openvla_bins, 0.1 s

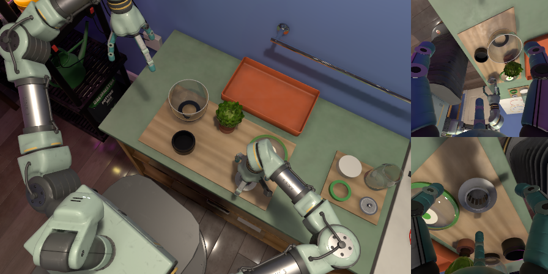R 146 140 1003, -3 38 92, -100 -6 -1, 122, tips 0 -69 147, 60 34 146, -60 34 146. L -204 -255 867, 9 55 83, 40 -79 47, 142, tips 0 82 147, 71 -41 147, -71 -41 147. Base. Camera 1070, 3 -38 -92

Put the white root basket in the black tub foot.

128 128 128 128 128 128 220 128 128 128 128 128 128 128 128 128 129 123 145 135 123 127 255 128 128 128 128 128 128 128 128 128 128 128 128
